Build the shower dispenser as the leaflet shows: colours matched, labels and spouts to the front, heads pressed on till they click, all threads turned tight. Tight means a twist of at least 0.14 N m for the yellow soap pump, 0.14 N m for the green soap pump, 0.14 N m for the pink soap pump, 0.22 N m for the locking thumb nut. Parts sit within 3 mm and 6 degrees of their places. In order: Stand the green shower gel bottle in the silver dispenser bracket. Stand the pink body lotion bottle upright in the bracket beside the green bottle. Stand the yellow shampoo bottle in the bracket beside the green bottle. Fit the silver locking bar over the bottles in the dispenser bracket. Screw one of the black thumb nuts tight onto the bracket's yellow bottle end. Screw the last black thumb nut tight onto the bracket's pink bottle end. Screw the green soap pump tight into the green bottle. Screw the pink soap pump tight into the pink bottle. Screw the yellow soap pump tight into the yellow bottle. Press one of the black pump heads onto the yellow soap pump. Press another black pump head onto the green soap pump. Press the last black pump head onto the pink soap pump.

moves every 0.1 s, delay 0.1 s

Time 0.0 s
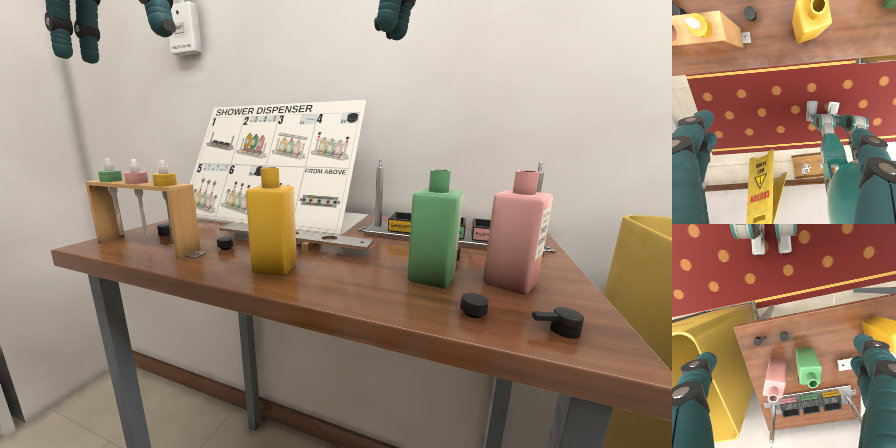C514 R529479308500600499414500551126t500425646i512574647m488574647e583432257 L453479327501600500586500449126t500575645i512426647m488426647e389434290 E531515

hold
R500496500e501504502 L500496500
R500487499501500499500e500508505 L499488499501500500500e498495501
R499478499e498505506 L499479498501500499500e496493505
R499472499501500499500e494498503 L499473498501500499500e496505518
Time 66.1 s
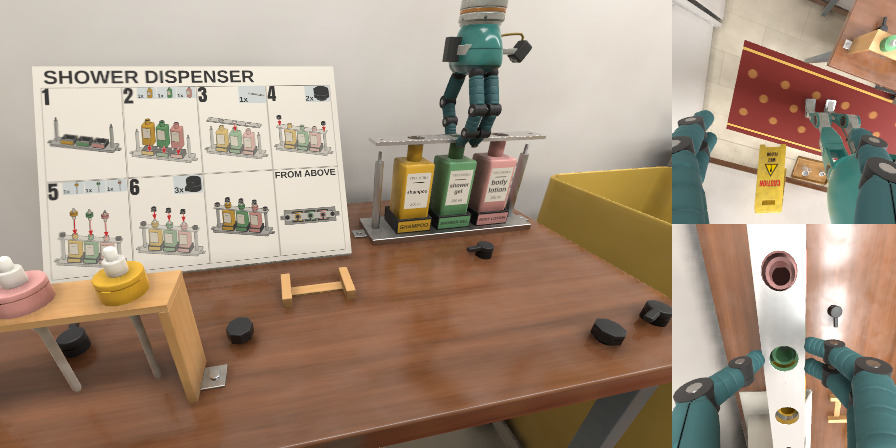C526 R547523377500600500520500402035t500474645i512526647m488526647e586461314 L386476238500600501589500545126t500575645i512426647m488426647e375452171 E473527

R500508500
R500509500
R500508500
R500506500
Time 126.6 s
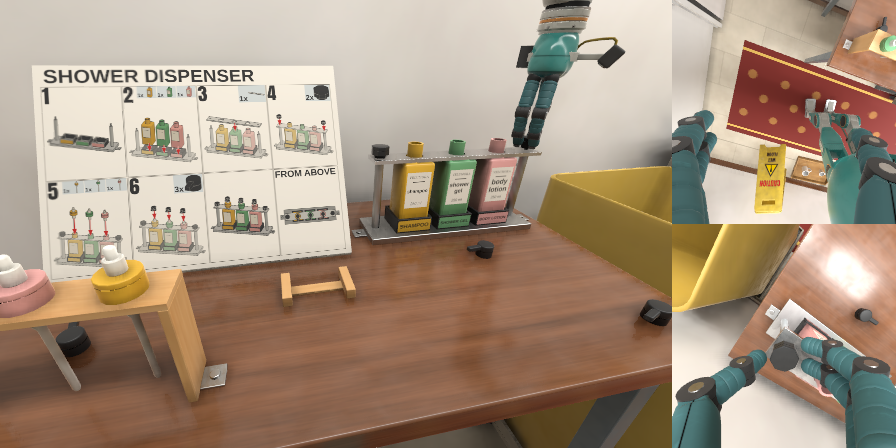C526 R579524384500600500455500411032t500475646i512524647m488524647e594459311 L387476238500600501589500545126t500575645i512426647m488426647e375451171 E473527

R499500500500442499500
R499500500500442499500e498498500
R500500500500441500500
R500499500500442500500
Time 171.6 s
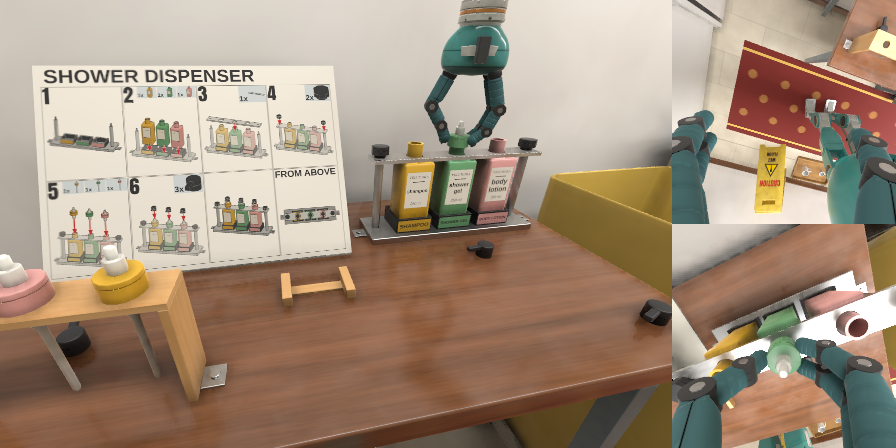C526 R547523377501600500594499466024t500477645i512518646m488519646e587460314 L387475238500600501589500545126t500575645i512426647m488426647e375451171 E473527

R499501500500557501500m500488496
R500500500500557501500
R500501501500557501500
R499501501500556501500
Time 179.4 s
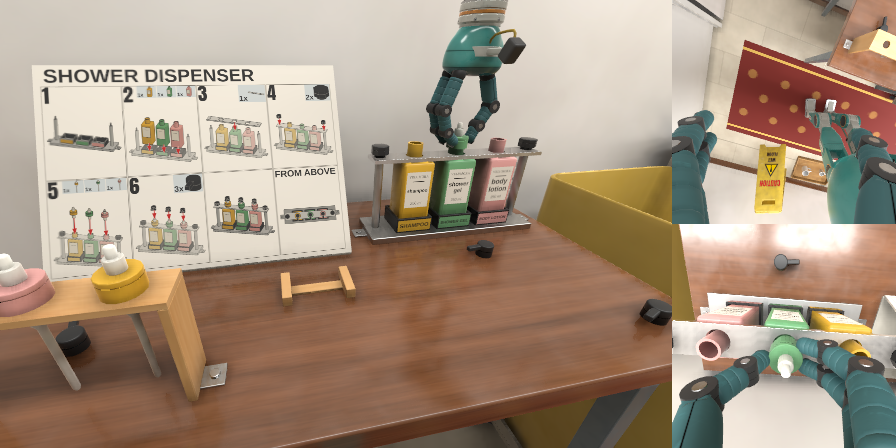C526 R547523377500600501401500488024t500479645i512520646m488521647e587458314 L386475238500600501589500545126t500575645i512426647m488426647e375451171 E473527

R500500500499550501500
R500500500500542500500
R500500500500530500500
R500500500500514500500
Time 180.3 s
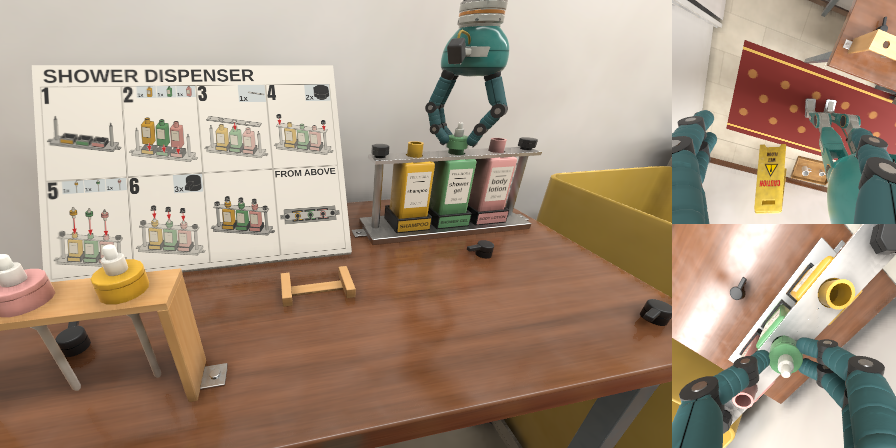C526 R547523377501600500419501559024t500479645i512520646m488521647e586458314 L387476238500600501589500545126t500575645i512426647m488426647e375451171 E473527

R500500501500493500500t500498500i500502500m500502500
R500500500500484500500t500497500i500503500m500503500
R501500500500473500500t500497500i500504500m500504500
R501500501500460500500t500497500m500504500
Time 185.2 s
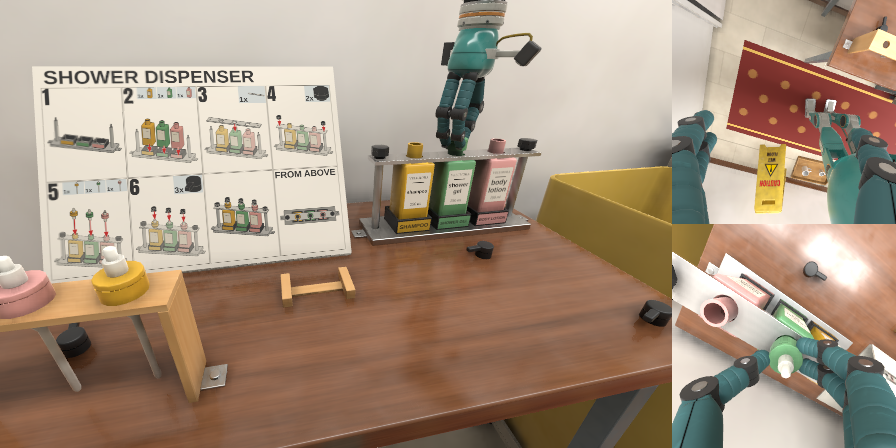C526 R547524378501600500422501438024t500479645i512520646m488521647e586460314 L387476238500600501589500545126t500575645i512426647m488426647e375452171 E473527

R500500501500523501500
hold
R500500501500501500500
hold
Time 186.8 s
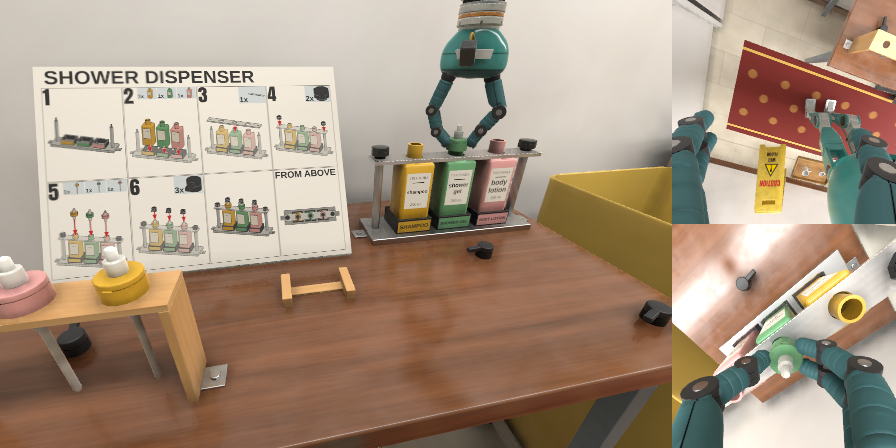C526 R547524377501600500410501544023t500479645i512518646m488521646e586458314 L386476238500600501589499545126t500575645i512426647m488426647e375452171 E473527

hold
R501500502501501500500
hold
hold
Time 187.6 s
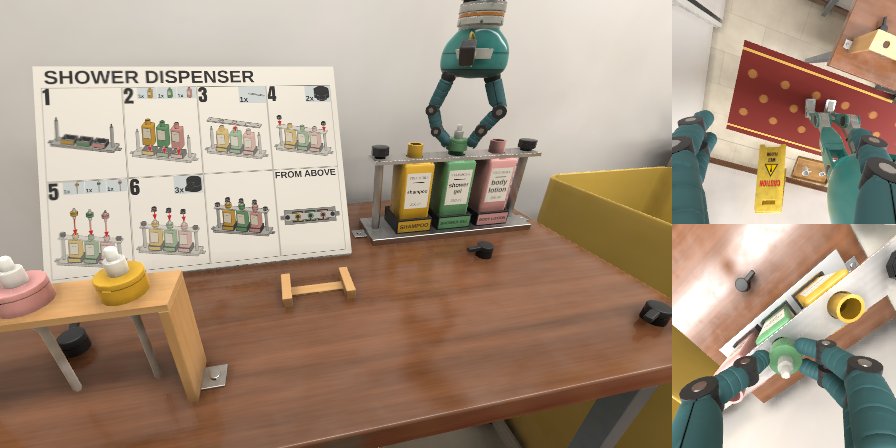C526 R547524377500600500409500541025t500477645i512519646m488522647e586458314 L387476238500600501589499545126t500575645i512426647m488426647e375452171 E473527

Rt500498500i500503500m500503500
Rt500497500i500504500m500504500
Rt500496500i500507500m500504500
hold
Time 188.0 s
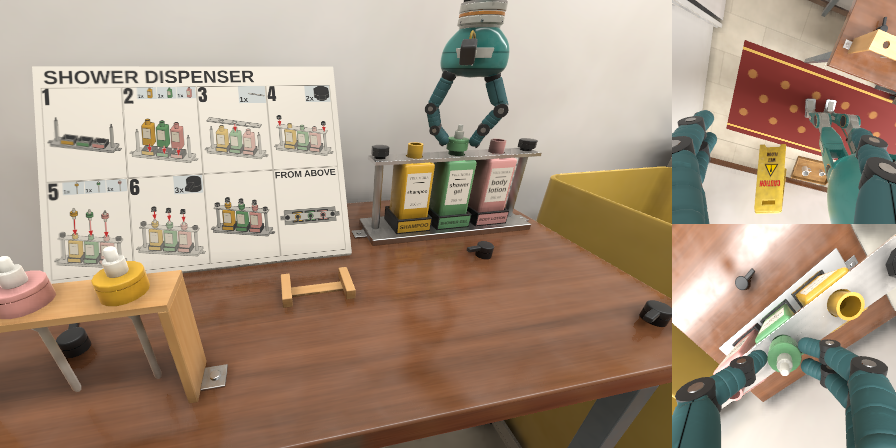C526 R547523377500600500409500541033t500474645i512523646m488525647e586458314 L387476238500600501589500545126t500575645i512426647m488426647e375452171 E473527

Ri500504500
hold
R500495500t500496500i500504500m500504500
R500485500
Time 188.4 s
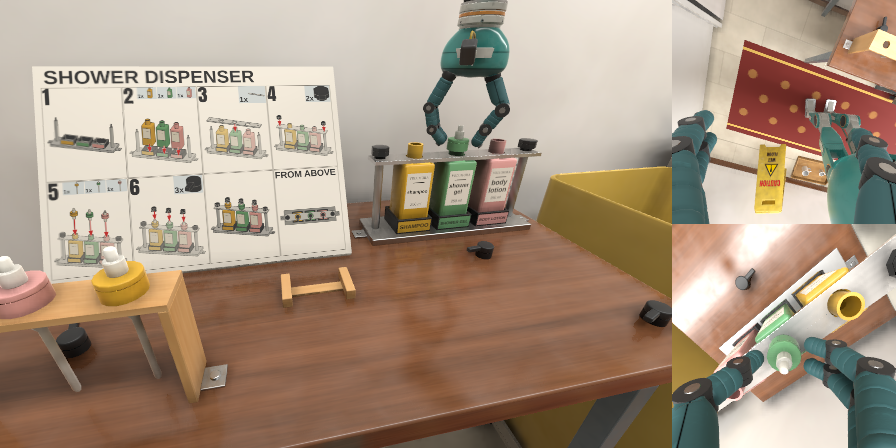C526 R547523377501600500409501541039t500471645i512528646m488527647e586458314 L387476238500600501589500545126t500575645i512426647m488426647e375452171 E473527

R499476499
R498471498m500502500
R491473493500492500500
R481480485500478500500
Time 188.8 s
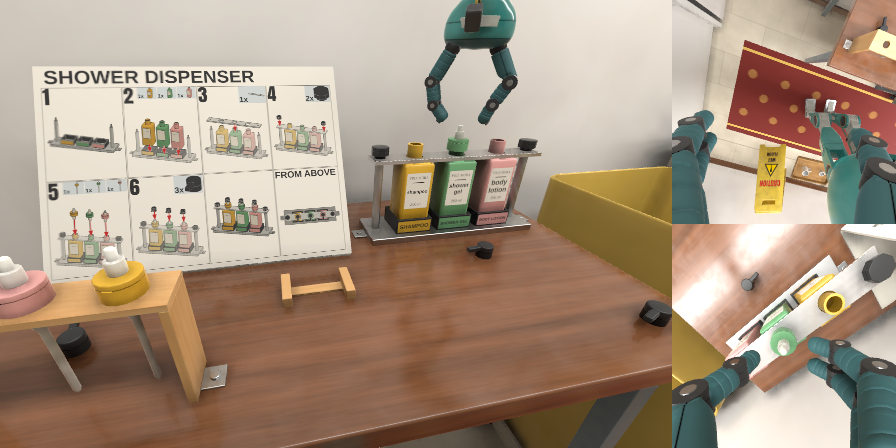C526 R545511376500600500407500537045t500468645i512531646m488531647e586453313 L387476238500600501589500545126t500575645i512426647m488426647e375452171 E473527

R473488479500466500500
R469492476500458500500
R467495474500455499500
R467497474500454499500
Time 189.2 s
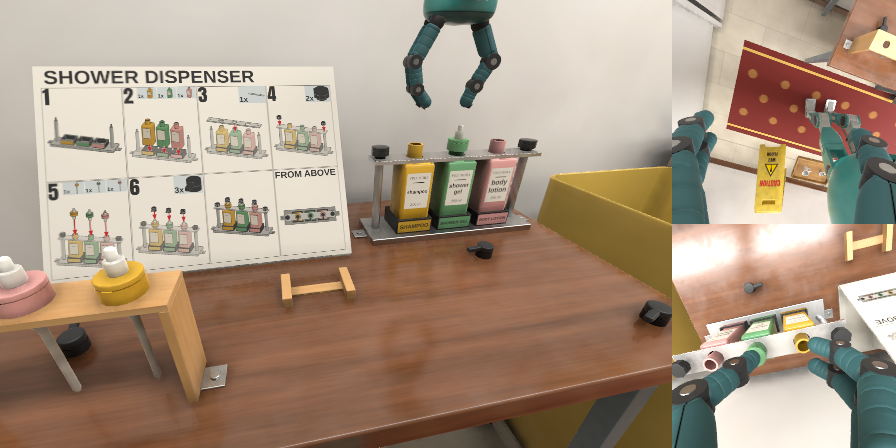C526 R532507366501600501402501479045t500468645i512531646m488531647e586451313 L387476238500600501589500545126t500575645i512426647m488426647e375452171 E473527

R467498474500454500500
R466499474500455500500
R466500474500455500500
R466501474499454499500e485499504
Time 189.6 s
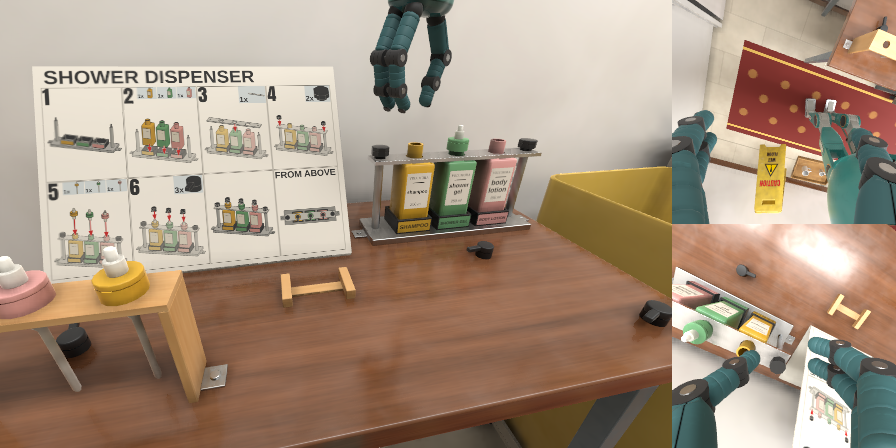C526 R518507355500600501438501422045t500468645i512531646m488531647e581452314 L387476238500600501589500545126t500575645i512426647m488426647e375452171 E473527

R466501474499454499500
R466501474500455500500
R466502474500454500500
R467502474500455500500
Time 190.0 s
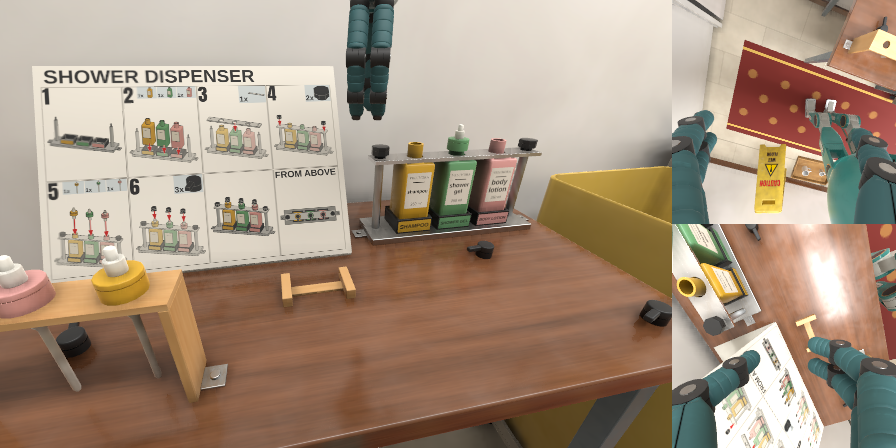C526 R503507343501600501502501400045t500468645i512531646m488531647e573452316 L387476238500600501589500545126t500575645i512426647m488426647e375451171 E473527

R467502474500454500500
R466503474500454500500
R466503474500454500500
R466503474500455499500
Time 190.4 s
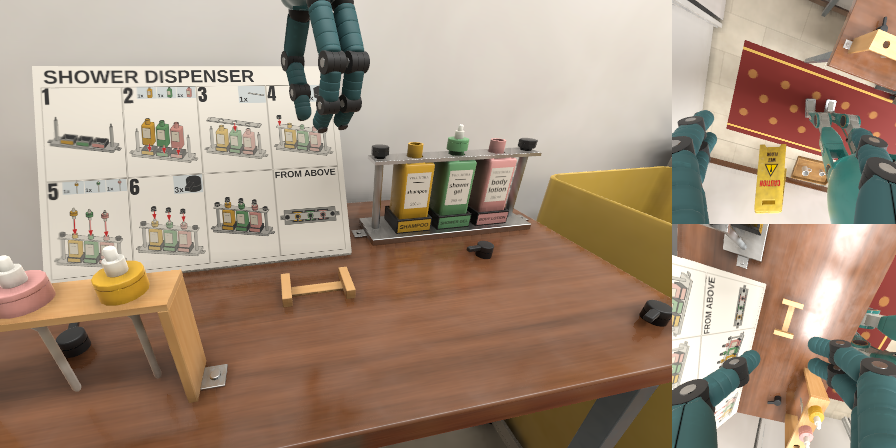C526 R488509332500600501566500425045t500468645i512531646m488531647e562454318 L386476238500600501589500545126t500575645i512426647m488426647e375451171 E473527

R467503474500455499500
R467504474500454500500
R467504474500454500500e470501497
R466504474500455500500
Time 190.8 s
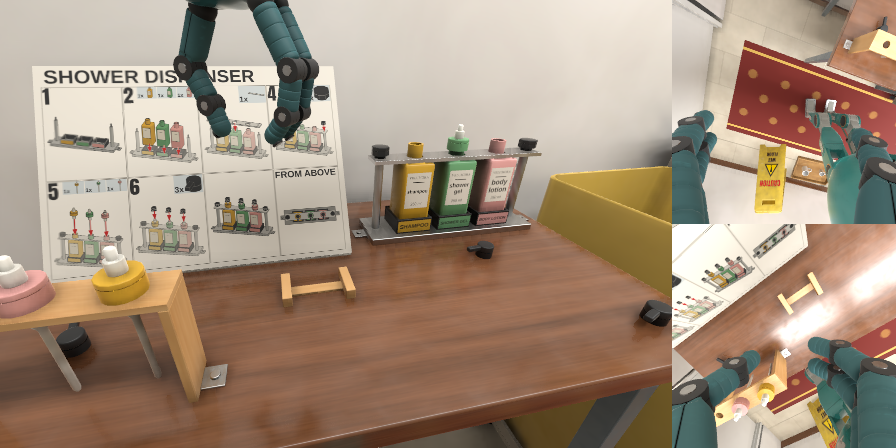C526 R474510320501600501599499484045t500468645i512531646m488531647e549455317 L387476238500600501589500545126t500575645i512426647m488426647e375451171 E473527

R466505474500455500500
R466506474500454500500
R467505474500454500500
R467506474500454500500
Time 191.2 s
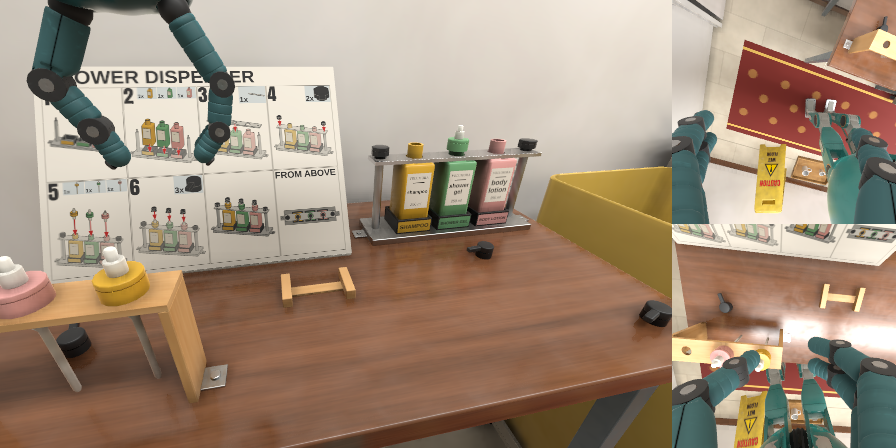C526 R459512308501600500587499550045t500468645i512531646m488531647e534457314 L387476238500600501589500545126t500575645i512426647m488426647e375452171 E473527

R468507475500455500500
R469508477500458500500
R473509479500464500500
R478509483500475500500
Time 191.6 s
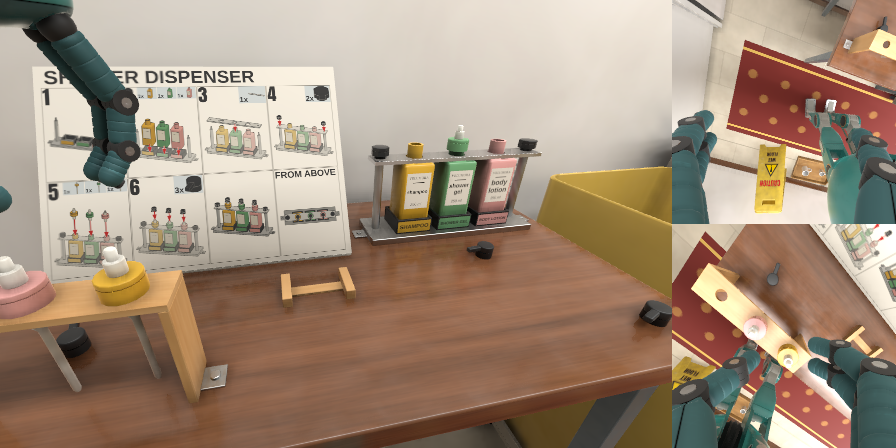C526 R446516298501600500541499591045t500468645i512531646m488531647e520460308 L386476238500600501589500545126t500575645i512426647m488426647e375452171 E473527

R484508488500486501500
R491508493
R496507497
hold
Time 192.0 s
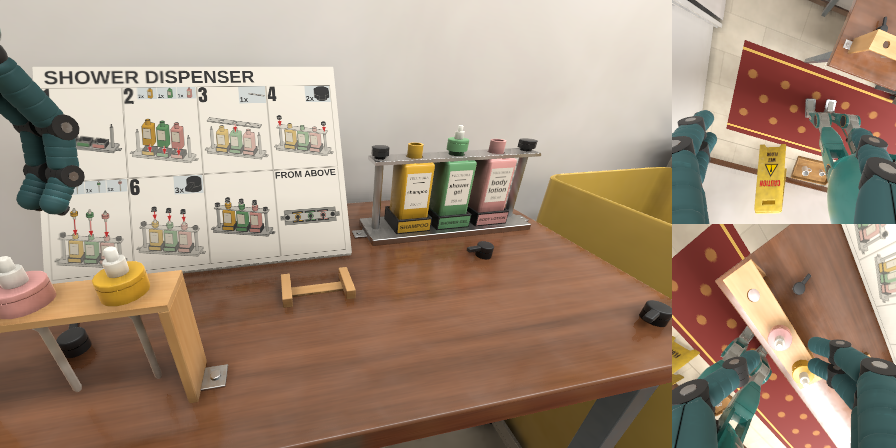C526 R441519294500600500529500596045t500468645i512531646m488531647e515461306 L387476238500600501589500545126t500575645i512426647m488426647e375452171 E473527

R500500500500500500500
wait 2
R500507498
R500513496
R500516496
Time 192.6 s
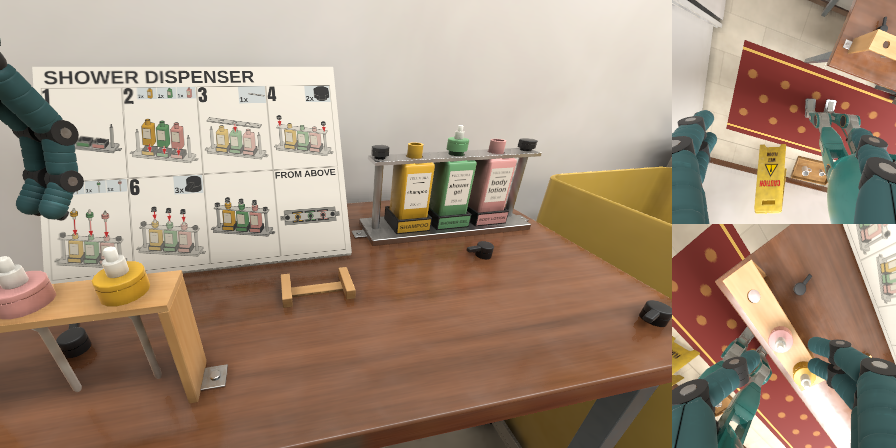C526 R441521294500600500529500596045t500468645i512531646m488531647e515463306 L387476238500600501589500545126t500575645i512426647m488426647e375452171 E473527

R500515497
R501517498
R500516499
R500513500
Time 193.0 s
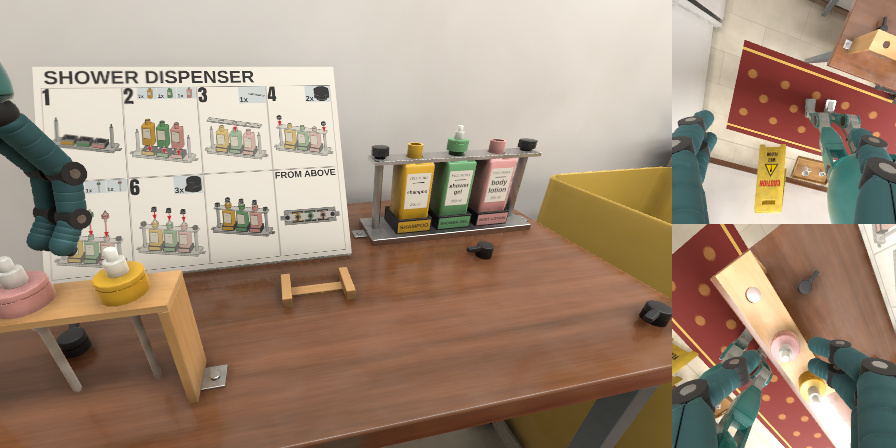C526 R442528293500600500529500596045t500468645i512531646m488531647e515467306 L387476238500600501589500545126t500575645i512426647m488426647e375452171 E473527

R500510501
hold
R500501500
hold
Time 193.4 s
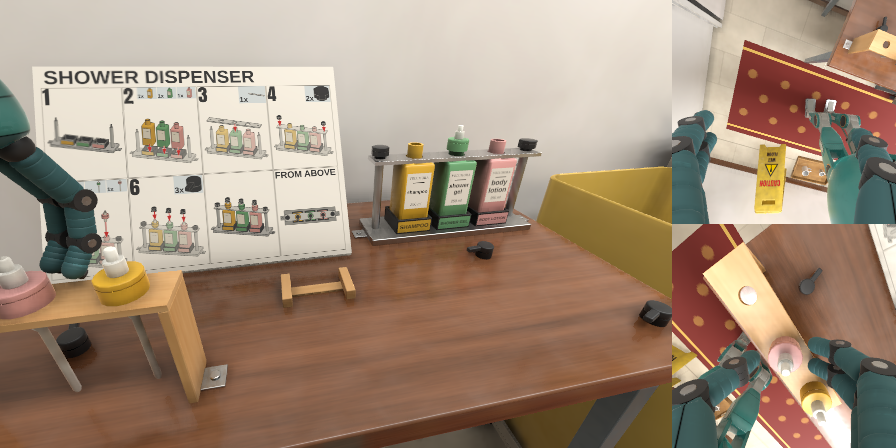C526 R441532293500600500529500596045t500468645i512531646m488531647e515468306 L387476238500600501589500545126t500575645i512426647m488426647e375452171 E473527

hold
Rt500504500i500496500m500496500
Rt500505500m500495500
Rt500505500i500496500m500495500
Rt500505500i500496500m500495500
Rt500505500i500496500m500495500
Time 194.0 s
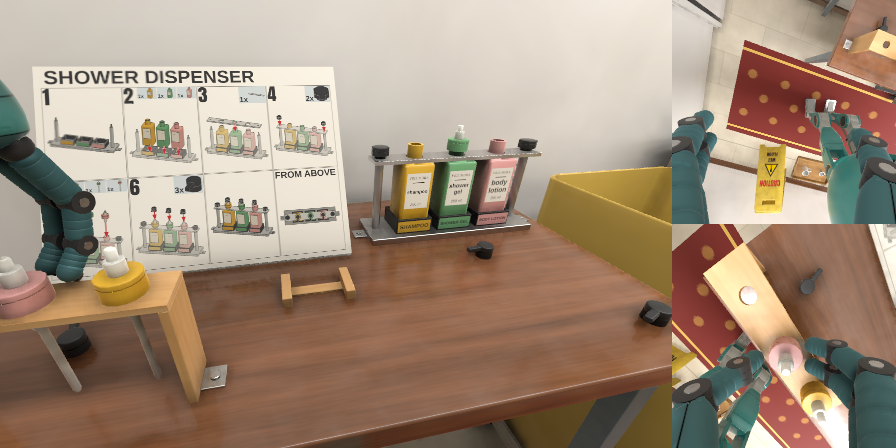C526 R441532293500600500529500596036t500473645i512527646m488526647e515468306 L387476238500600501589500545126t500575645i512426647m488426647e375452171 E473527

Rt500505500i500496500m500495500
Rt500505500i500496500m500495500
Rt500505500i500496500m500495500
Rt500500499i500496501m500499500
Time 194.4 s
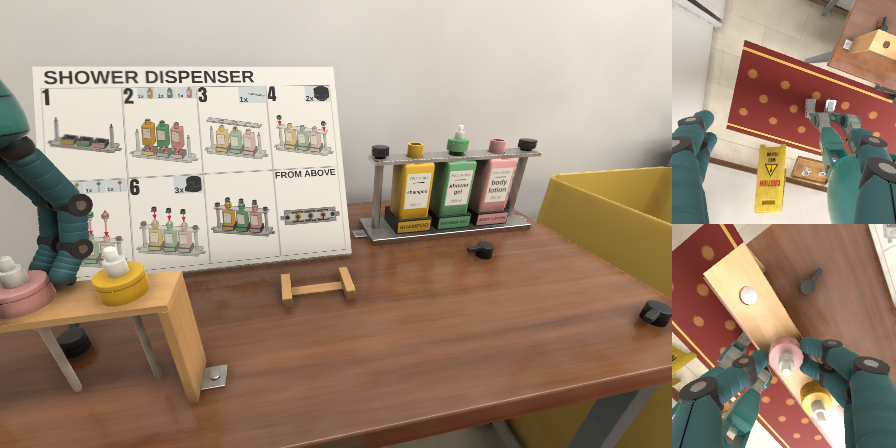C526 R441532293500600500529500596027t500478646i512523647m488522647e515468306 L387476238500600501589500545126t500575645i512426647m488426647e375452171 E473527

Rt500505498i500497499m500495498
Rt500511496i500493498m500491497
Rt500517494i500490496m500488496
R500499500
R500490500i500489496m500488496
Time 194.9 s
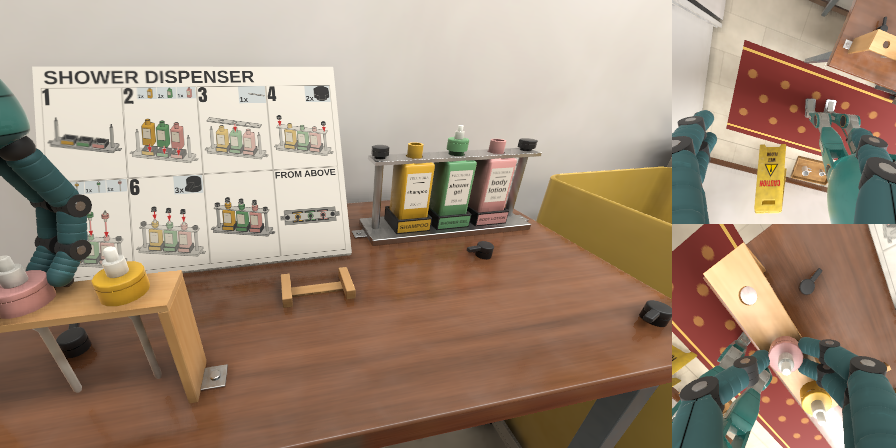C526 R441532293500600500529500596024t500479645i512522646m488520647e515468306 L387476238500600501589499545126t500575645i512426647m488426647e375452171 E473527

R500478500
R500466500
R500458499
R500449499
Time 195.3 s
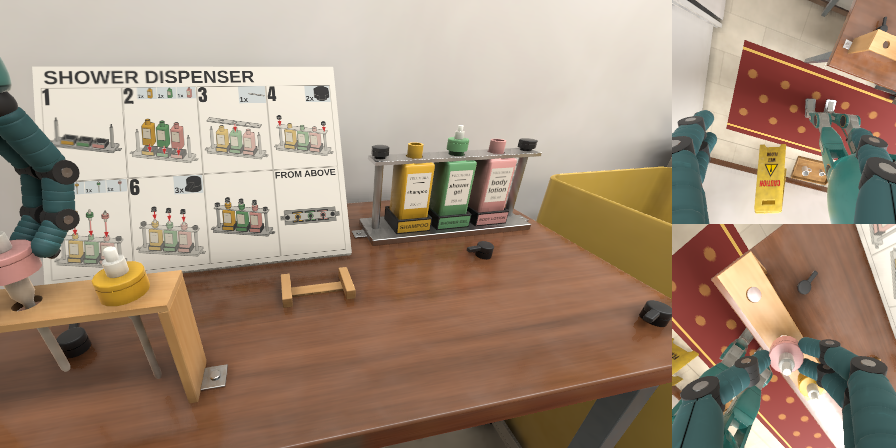C526 R441521293500600500529500596024t500480645i512521646m488520646e515461306 L387476238500600501589500545126t500575645i512426647m488426647e375452171 E473527

R501444500
R503448502
R508457505
R522470515500498500500
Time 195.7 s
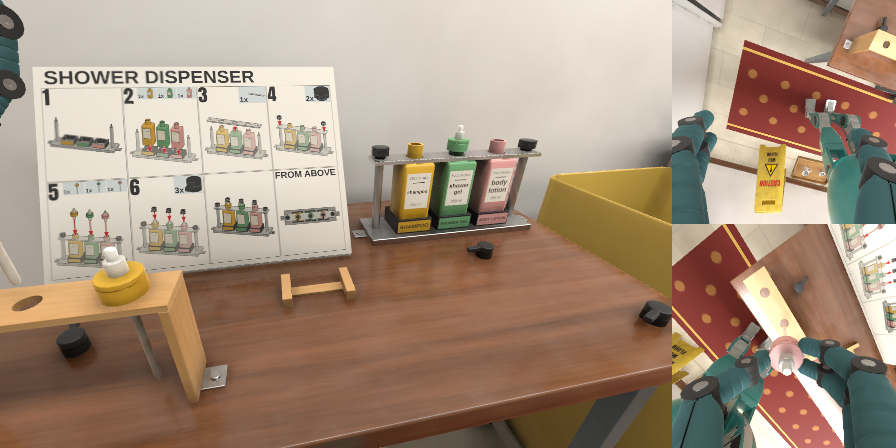C526 R442498293500600500529500596024t500480645i512521646m488520646e516449305 L387476238500600501589499545126t500575645i512426647m488426647e375452171 E473527

R536480525500497500500
R545488532499496500500
R548491534500496500500e548493517
R549493535500496499500e551489513
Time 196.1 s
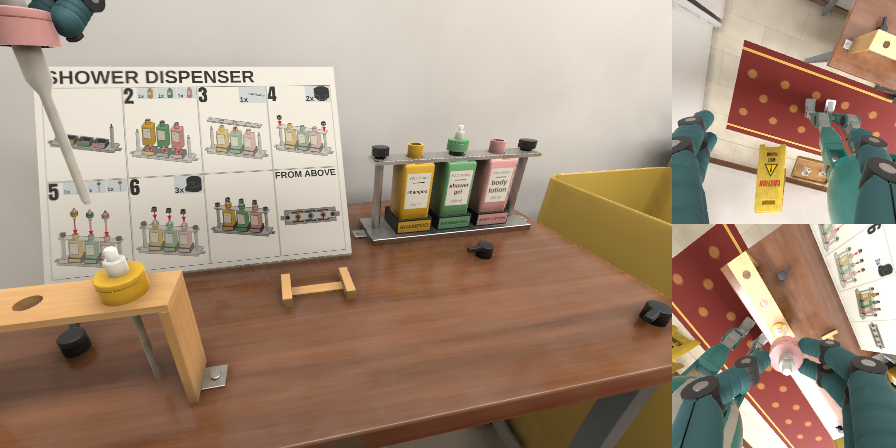C526 R458490305499600500525500597024t500480645i512521646m488520646e535446313 L387476238500600501589499545126t500575645i512426647m488426647e375452171 E473527

R549494534500495499500e549493510
R549496534500495500500e548500508
R549497535500496500500e546502505
R550497535500496499500
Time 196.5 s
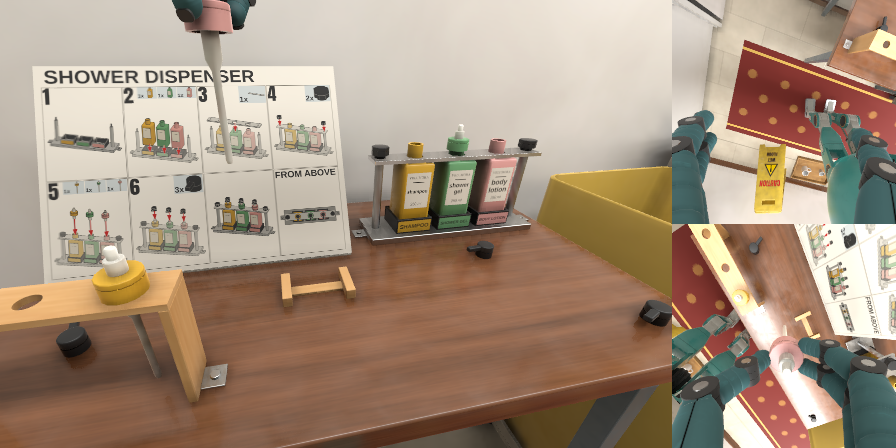C526 R479487320499600500518500598024t500480645i512521646m488520646e556444316 L387476238500600501589499545126t500575645i512426647m488426647e375451171 E473527

R550498535500496499500
R549498534500496500500
R549499535500496500500
R550499535500495499500
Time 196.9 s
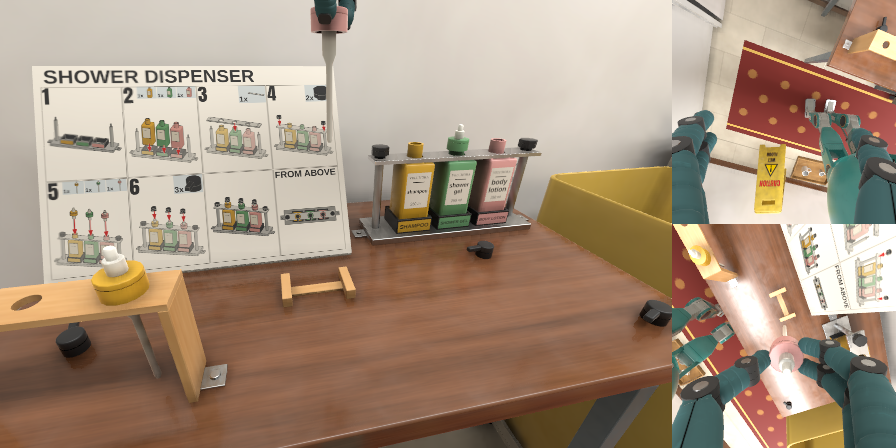C526 R501487335499600500512500599024t500480645i512521646m488520646e574446315 L386476238500600501589499545126t500575645i512426647m488426647e375451171 E473527

R549499535500495499500
R549500535500496500500
R549501535500496500500
R550501535501496499500e520498492
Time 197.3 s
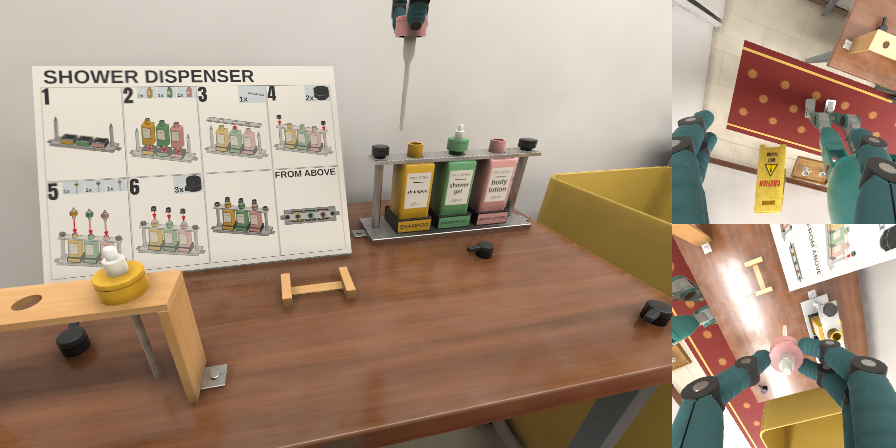C526 R523486351499600499505501600024t500480645i512521646m488520646e586447312 L386476238500600501589499545126t500575645i512426647m488426647e375451171 E473527

R549502534501495499500
R549502535501495500500
R548504535500496500500
R547504534500496499500
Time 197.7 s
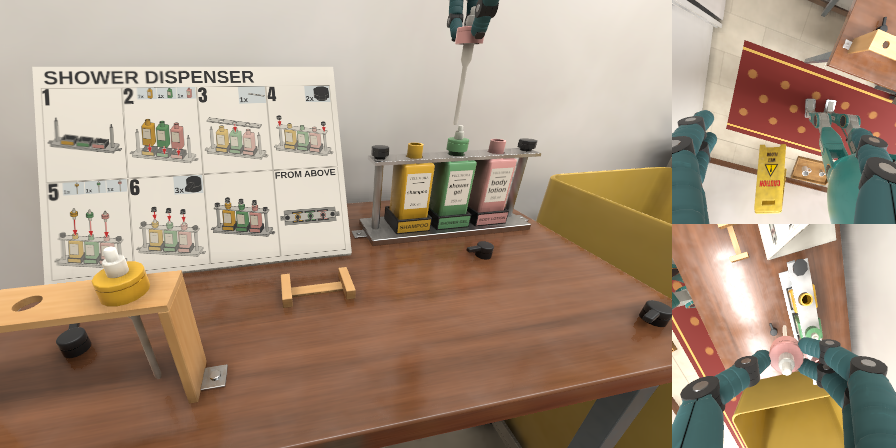C526 R544488366499600500499500600024t500480645i512521646m488520646e591448310 L387476238500600501589499545126t500575645i512426647m488426647e375452171 E473527

R544506531501496499500
R536507525501497500500
R526507519501498500500
R515507512
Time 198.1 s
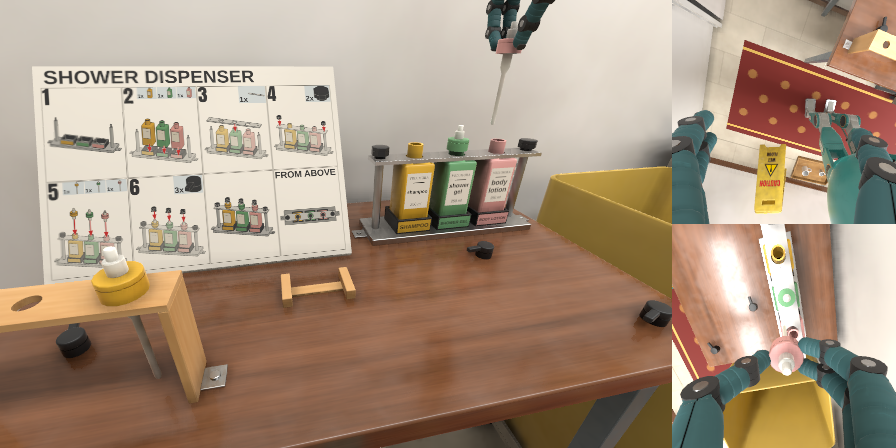C526 R562490378499600499494501600024t500480645i512521646m488520646e589449311 L387476238500600501589500545126t500575645i512426647m488426647e375452171 E473527

R507507506
R503504502500500499500
hold
hold
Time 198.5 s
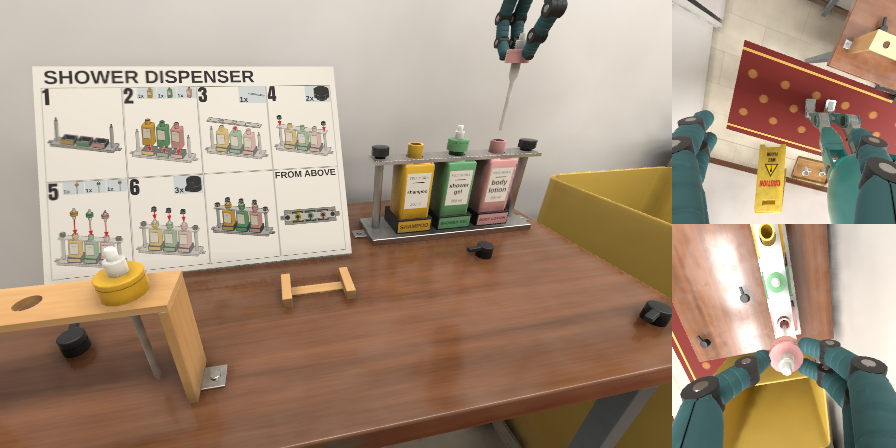C526 R565492381500600500493500600024t500480645i512521646m488520646e589450311 L387476238500600501589500545126t500575645i512426647m488426647e375452171 E473527

R499505500
R499510500501500500500
R499512500
R500510500
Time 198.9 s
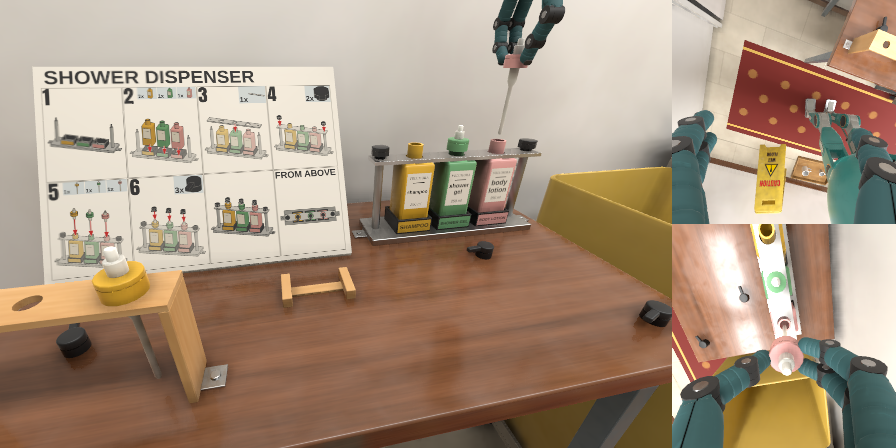C526 R565495381500600500493500600024t500480645i512521646m488520646e590451311 L387476238500600501589500545126t500575645i512426647m488426647e375452171 E473527

R500510500
R500510500
R500513500
R500517500
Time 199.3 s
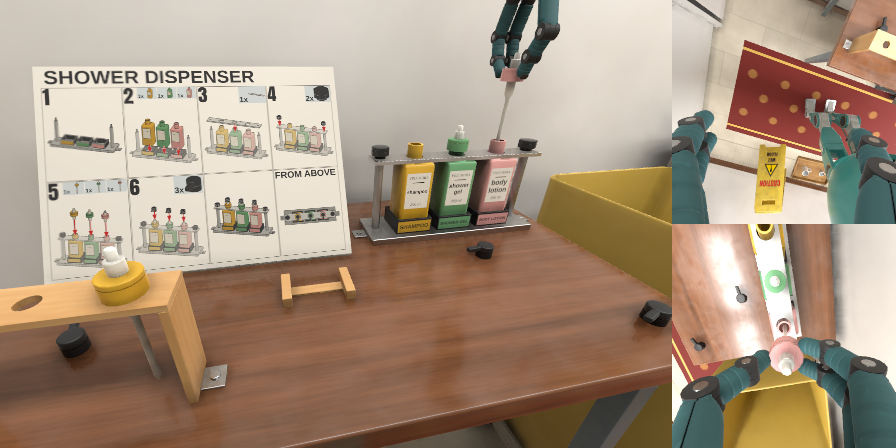C526 R565500381500600500493500600024t500480645i512521646m488520646e591453311 L387476238500600501589499545126t500575645i512426647m488426647e375452171 E473527

R500522500
R501525500
R501523500
R500519500
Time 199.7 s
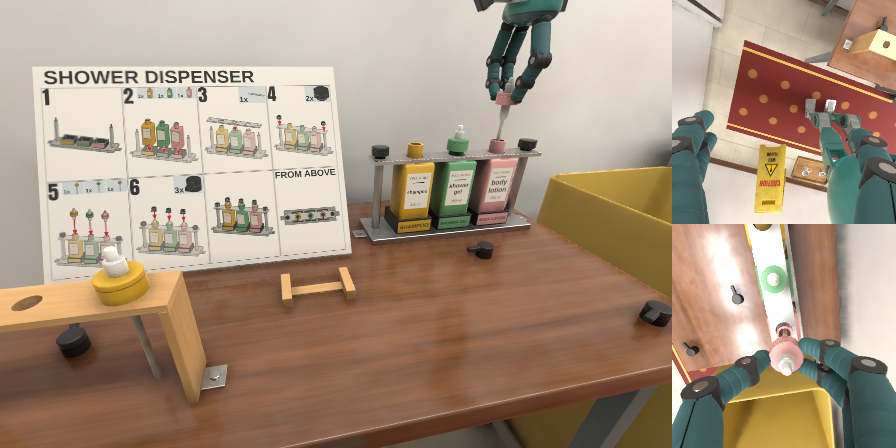C526 R565510380500600500493500600024t500480645i512521646m488520646e593457311 L387476238500600501589499545126t500575645i512426647m488426647e375452171 E473527

R500513500
R500509499
R500505500
hold
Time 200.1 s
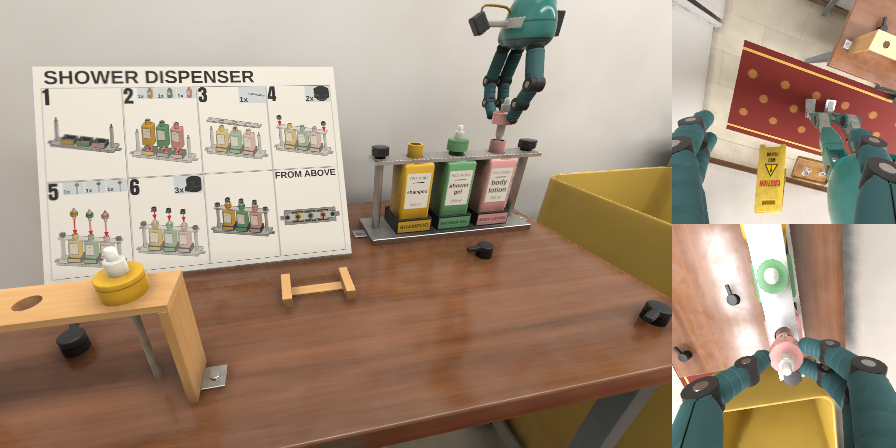C526 R565515380500600500493500600024t500480645i512521646m488520646e594459311 L387476238500600501589500545126t500575645i512426647m488426647e375452171 E473527

R500500500
hold
R500501500
R500509500
R500516500
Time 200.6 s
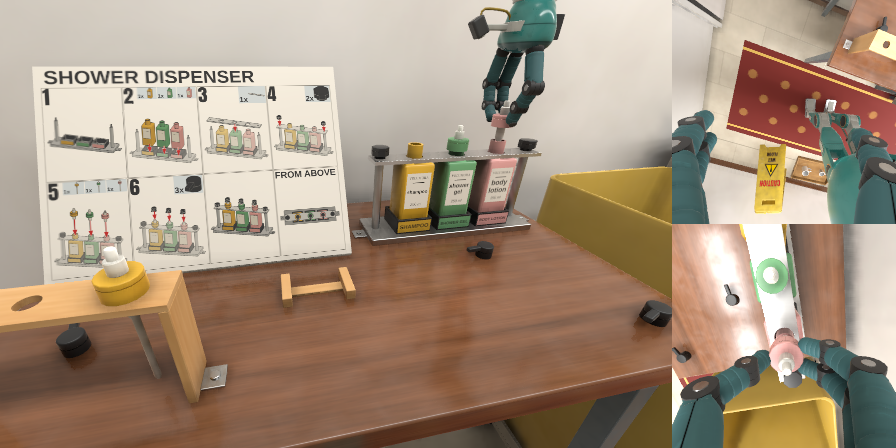C526 R565517380500600500493500600024t500480645i512521646m488520646e594460311 L387476238500600501589500545126t500575645i512426647m488426647e375452171 E473527

R500514500
R500507500
R500504500
R500505500
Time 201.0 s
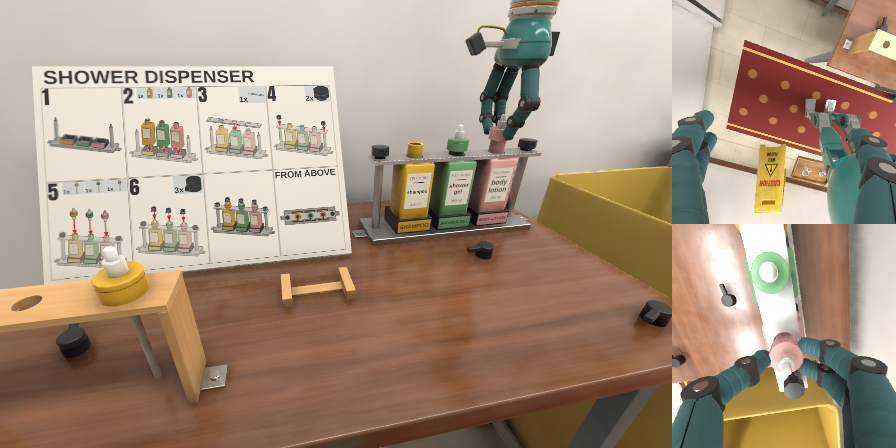C526 R565521380500600500493500600024t500480645i512521646m488520646e594461311 L387476238500600501589499545126t500575645i512426647m488426647e375452171 E473527

R500505500
R500504500
hold
R500501500
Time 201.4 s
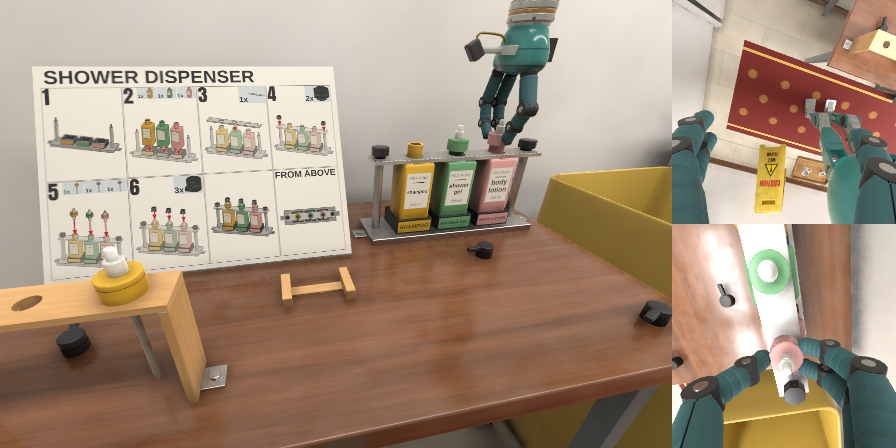C526 R565523380500600500493500600024t500480645i512521646m488520646e594462311 L387476238500600501589500545126t500575645i512426647m488426647e375452171 E473527

R500501500499500500500
hold
hold
R500501500500513500500
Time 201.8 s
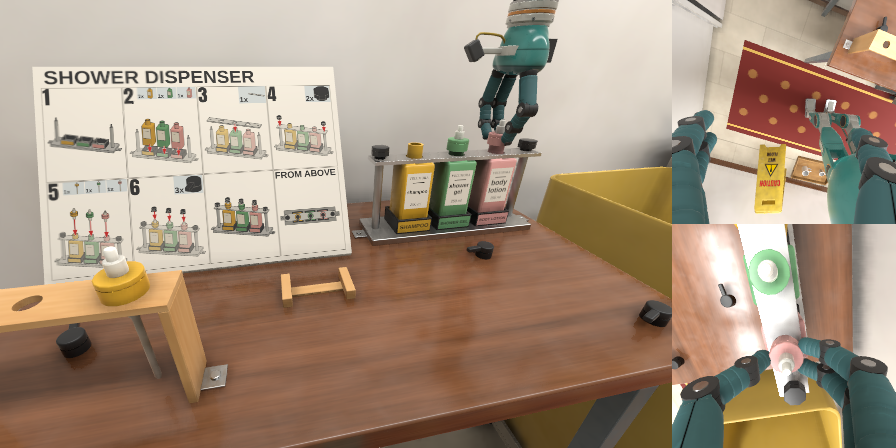C526 R565523380500600500493500600024t500480645i512521646m488520646e593462311 L387476238500600501589500545126t500575645i512426647m488426647e375452171 E473527

R500501499500528500500
R499501500500542500500
R499501500500552500500
R499501500500556500500i500488496
